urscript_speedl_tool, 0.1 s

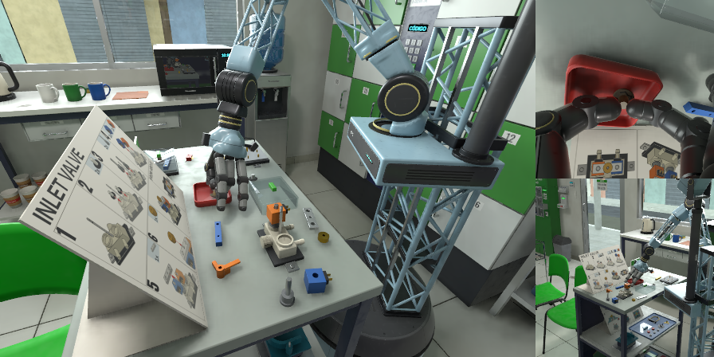R -133 400 614, -21 93 -30, 55 -14 -83, 5, tips 0 -16 158, 30 100 174, 0 12 160, -30 100 173. Camera 427, 1 50 86, 100 -2 0

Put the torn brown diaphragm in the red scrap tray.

speedl(in_tool([0.000, 0.000, 0.000, 0.00, 0.00, 0.00]), a=5)
rq_move(244)
set_thumb([0.000, 0.000, 0.000])
set_index([0.000, 0.000, 0.000])
set_middle([0.000, 0.000, 0.000])
set_ring([0.000, 0.000, 0.000])
